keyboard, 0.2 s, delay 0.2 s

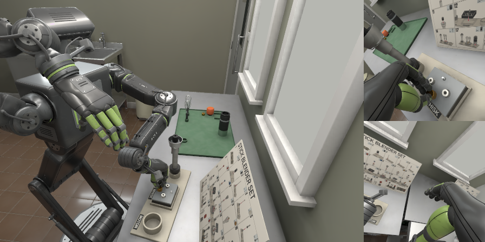R -172 279 405, 0 100 0, 92 0 -39, 96, tips 15 -12 123, 21 106 124, 4 106 125, -13 107 122, -28 104 102. L -67 644 594, 0 100 0, -63 1 -77, 3, tips 15 -38 124, 24 -55 126, 6 -56 125, -10 -40 66, -21 -39 59. Base. Camera 721, 2 51 86, 100 -3 0

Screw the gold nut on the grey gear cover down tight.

R> w1 L> a1 f3 w1 e15
